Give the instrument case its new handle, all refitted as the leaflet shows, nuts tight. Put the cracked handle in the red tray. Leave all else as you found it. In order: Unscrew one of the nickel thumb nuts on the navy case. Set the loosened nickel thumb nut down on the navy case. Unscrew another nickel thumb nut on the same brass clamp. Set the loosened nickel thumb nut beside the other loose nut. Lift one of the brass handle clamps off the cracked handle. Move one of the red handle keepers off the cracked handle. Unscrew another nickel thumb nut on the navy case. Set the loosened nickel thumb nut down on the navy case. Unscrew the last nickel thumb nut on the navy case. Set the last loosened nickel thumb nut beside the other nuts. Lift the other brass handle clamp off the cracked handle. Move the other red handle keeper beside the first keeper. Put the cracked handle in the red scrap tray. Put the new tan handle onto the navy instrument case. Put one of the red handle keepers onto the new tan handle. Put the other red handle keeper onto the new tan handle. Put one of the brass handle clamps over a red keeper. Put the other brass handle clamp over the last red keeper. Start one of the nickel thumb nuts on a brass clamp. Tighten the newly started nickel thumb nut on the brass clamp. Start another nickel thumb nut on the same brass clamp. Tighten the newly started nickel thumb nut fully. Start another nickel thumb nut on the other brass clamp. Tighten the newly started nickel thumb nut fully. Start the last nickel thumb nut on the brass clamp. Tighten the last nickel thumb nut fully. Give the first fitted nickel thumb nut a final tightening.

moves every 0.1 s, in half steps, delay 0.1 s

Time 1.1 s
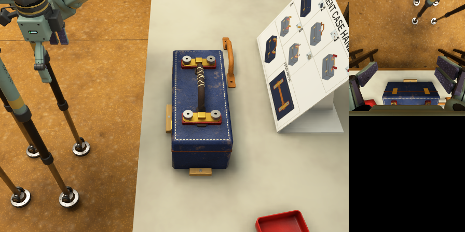C551 R425638408500600500501500600120e472608479

hold
B500499500
B501496500
B501492501
B502488502
B502485502
B503481502
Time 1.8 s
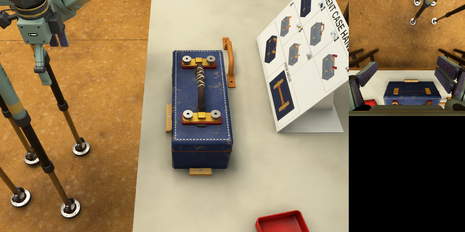C551 R426638405500600500501500600120e472608476

B503477503
B504473503
B505471503
B505468504
B505465505
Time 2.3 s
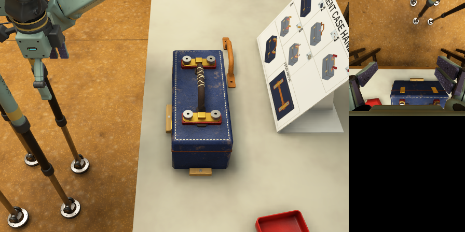C551 R428638394500600500500500600120e474608465

B506463505
B506461505
B507459505
B507457505
B507456505
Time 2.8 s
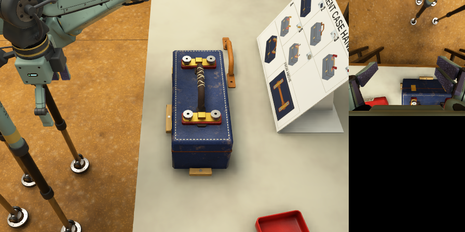C551 R433638375500600500498500600120e477608447

B507455505
B507455505
B507455506
B507456506
B507455506
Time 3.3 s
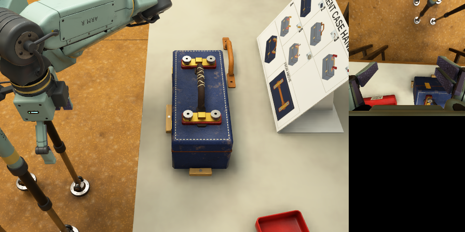C551 R438638353500600500496500600120e481608426

B506456505
B506457505
B506460505
B506461505
B506464504
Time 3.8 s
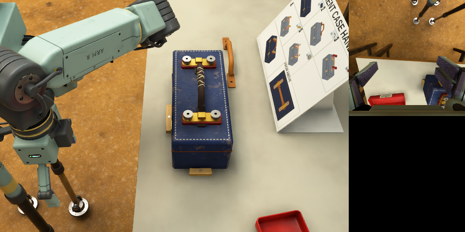C551 R444638332500600500494500600120e486608405

B506466504
B505469504
B504472504
B503475503
B503479502
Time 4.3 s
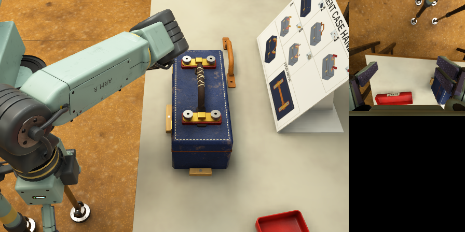C551 R449638315500600500493500600120e490608390

B503482502
B503485502
B502489501
B501493501
hold
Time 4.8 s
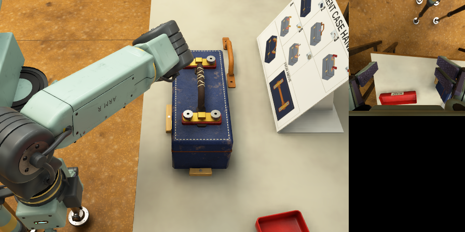C551 R452638307500600500492500600120e492608382

hold
hold
R509502513500500500460
R519504529500502500460
R536506555500504500460
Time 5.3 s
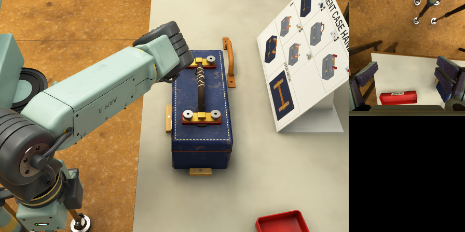C551 R452638307500600500492500600119e492609382

R547508573500506500460
R557512588500506500460e500542598
R563514596502508501460e473520625
R562512598502508501460e448502637
R561512596502506501460e434498630
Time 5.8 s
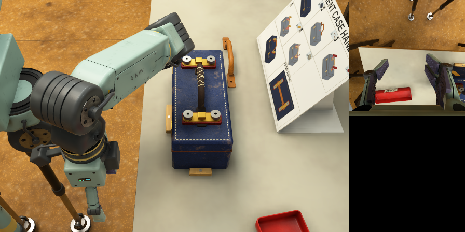C551 R465641327500600499497501600078e492618405

R563512596501506498464e422498619
R563512596501508498500e425508603
R564512599502508499500e422506591
R563514596502508501500e416498579
R562512594502506501500e415492568
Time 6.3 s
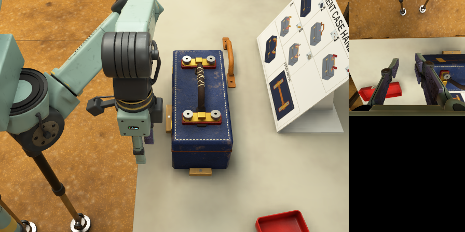C551 R482644353500600499504501600033e472619436

R564512599501506498500e421496555
R563512594501508498500e432500544
R562516594501508498500e438496533
R554526583502506499500e458510527
R547536573502504499500e477526522
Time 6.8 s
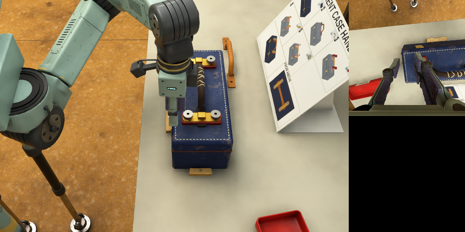C551 R498648379499600499511501599033e452619450

R531540543e481514515
R516534517501502498500e477490506
R503518503e485488502
R500506500e494494500
hold
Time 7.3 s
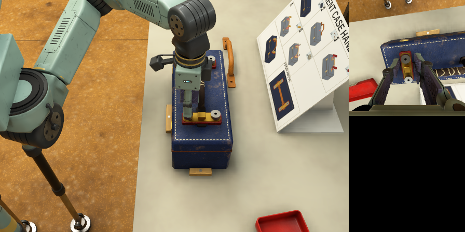C551 R505656389500600500514500599033e447621453

hold
hold
hold
R501506496
R500514494
R500522494
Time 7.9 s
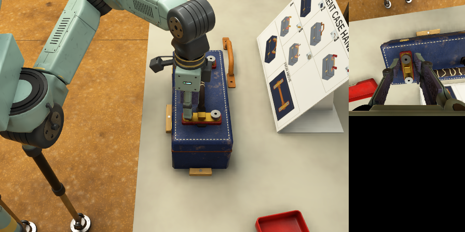C551 R505657389500600500513500599033e446620453

R499526498
R500520500
R500512500
hold
hold
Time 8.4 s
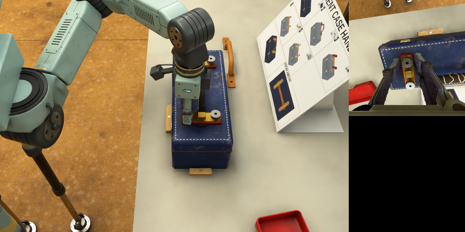C551 R505662388500600500513500599033e447623454

R500500500500500500477
hold
hold
hold
hold
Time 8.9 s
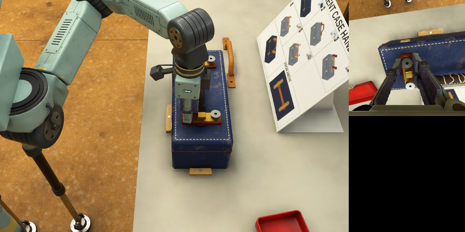C551 R505662388500600500513500599023e447623454

hold
R500500500500496500500
R500500500500470500500
R500500500500440500500
R500500500500414500500
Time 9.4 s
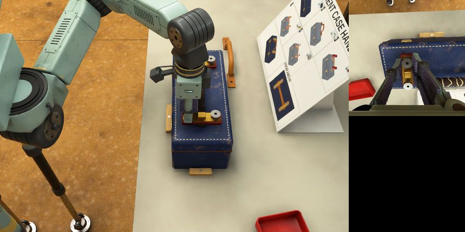C551 R505662388500600500498500600022e446622454

R500500500500402500500e485474493
R500500500500408500500e493488496
R500500500500430500510e506510502
R500500500500484500508
R500500500500542500500
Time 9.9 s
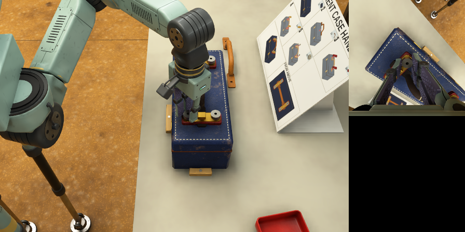C551 R505662388500600500432500574024e444617453

R500500500500584500500
R501500498500600500500e518526503
R500500500500592500500e508512500
R498500499500572500487e500500500
R500500500500516500500
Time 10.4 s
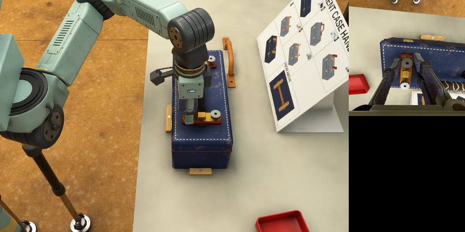C551 R505662388500600500500500600029e448625454

R500500500500456500500
R500500500500418500500e474452490
R500500500500400500500
R500500500500406500500e490478493
R500500500500430500510
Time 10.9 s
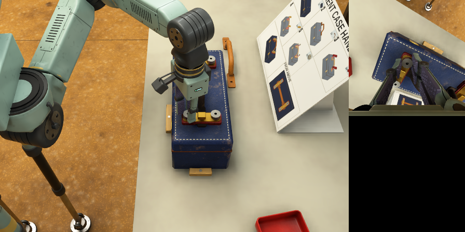C551 R505662388500600500449500586023e443616453

R500500500500486500507
R500500500500542500500
R501500498500582500500
R500500500500600500500
R500500500500594500500e520530504
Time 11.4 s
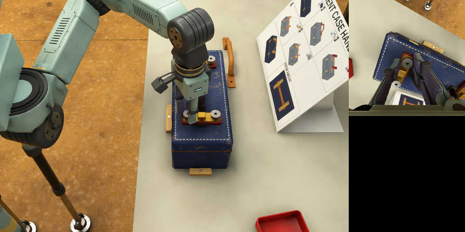C551 R505662388500600500468500595030e446621454

R500500500502570501488e502500499
R500500500502514501500
R500500500500458500500e483470495
R500500500500416500500
R500500500500400500500e480464492
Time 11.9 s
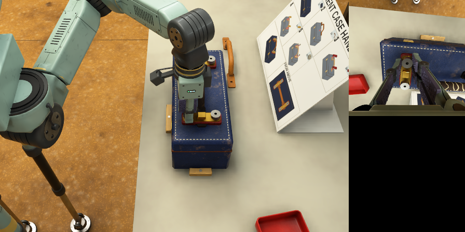C551 R505662388500600500484500599023e446622454

R500500500500406500494e491484495
R500500500500428500510
R500500500500486500507
R500500500500544500500
R500500500500584500500
